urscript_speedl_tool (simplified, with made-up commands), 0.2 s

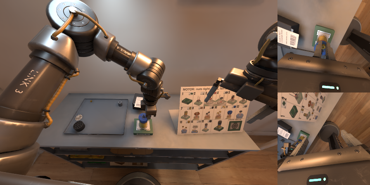R 299 248 195, 0 100 0, 70 0 -71, 110. L 55 445 295, 1 100 1, 2 1 -100, 14. Base. Camera 588, 0 68 74, 100 0 0

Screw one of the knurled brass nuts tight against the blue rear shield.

right: speedl(in_tool([0.000, 0.000, 0.000, 0.00, 0.00, 0.00]), a=5)
right: rq_move(0)
left: speedl(in_tool([0.000, 0.003, 0.000, 0.01, 0.00, 0.38]), a=5)
left: rq_move(255)
set_base([0.000, 0.000, 0.00])
